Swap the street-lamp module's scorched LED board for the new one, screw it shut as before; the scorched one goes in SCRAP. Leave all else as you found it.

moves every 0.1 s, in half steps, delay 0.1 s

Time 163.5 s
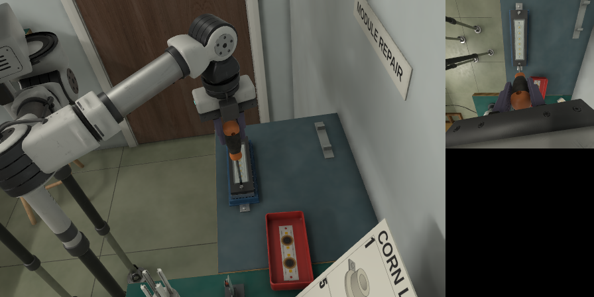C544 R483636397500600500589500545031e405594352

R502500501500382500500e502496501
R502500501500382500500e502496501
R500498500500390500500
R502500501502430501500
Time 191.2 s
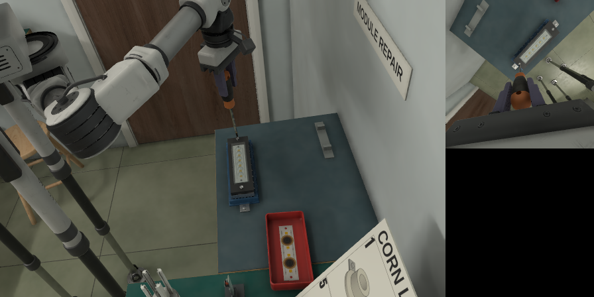C544 R481636439500600500467500406031e430593365

R498500499500382500500e500506497
R500500497501382498500e500508497
R500500497500382500500e497500498
R501500498500384500500
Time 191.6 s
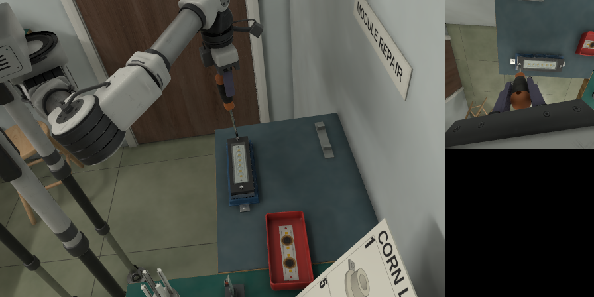C544 R481636439500600500551499414031e430594365

R501500498502384501500e498500499
R501500498502382501500e500500500
R501498498500382500500e497492500
R503500500500382500500e502500501
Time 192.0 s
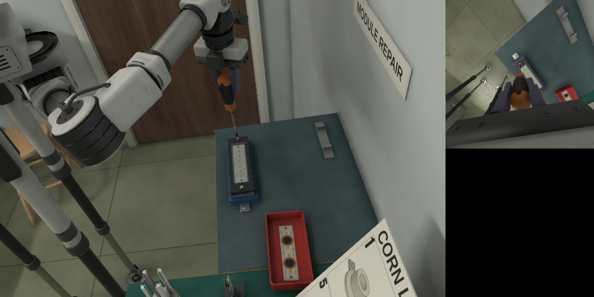C544 R481636439500600500599500483031e430594365

R503500500500384500500e501504498
R503500500500384500500e500498500
R502500501500382500500e503506500
R502500501500382500500e500498500
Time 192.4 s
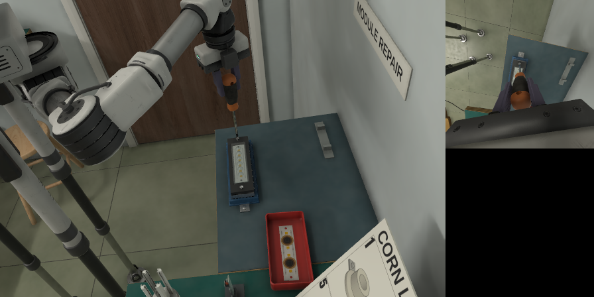C544 R482636439500600499584500555031e431594365

R502500501502382501500e503506500
R502498501500382500500e499492502
R500500503500382500500e502500501
R499500502500390500500e502500501
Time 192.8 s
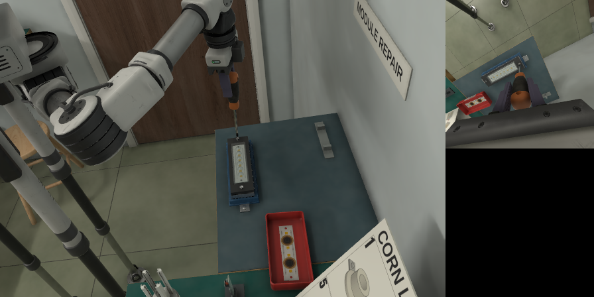C544 R482636439500600500512500599031e431595365

R502500501500430500500
hold
hold
R498500499500500500500
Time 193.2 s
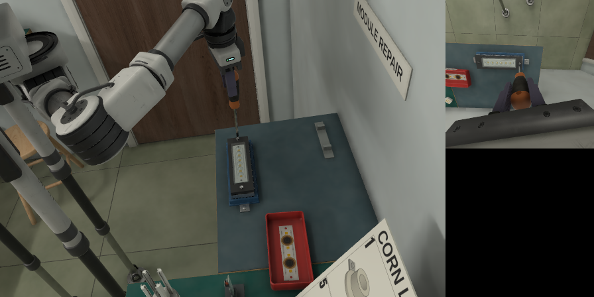C544 R482636439500600500471501596031e432595366

hold
R500500500
R499508502
R499516502500508500500
R498514499500548500500e491486498
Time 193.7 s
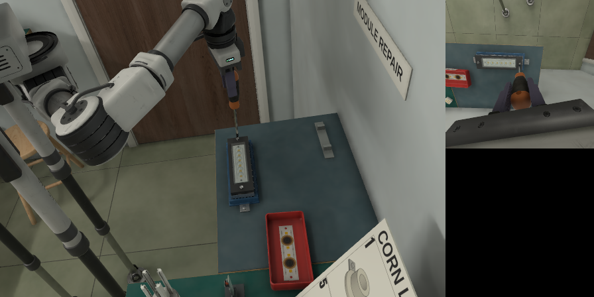C544 R482638439500600500471500596031e431596365

R500506497500592500500e486468499
R500506497500614500500
R500506497499618502500
R500506497499618502500
